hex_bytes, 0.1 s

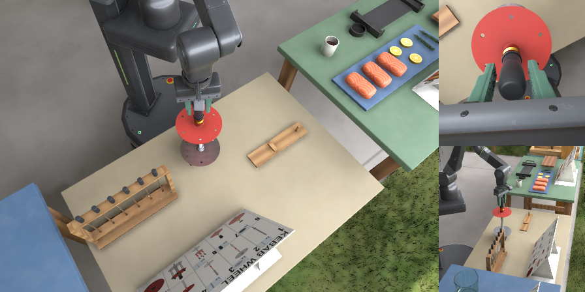R -35 681 455, -1 100 0, -98 -1 -18, 41. Base. Camera 1000, 3 89 45, 100 -3 0

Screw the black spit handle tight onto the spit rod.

800800800800800800FDB800800800
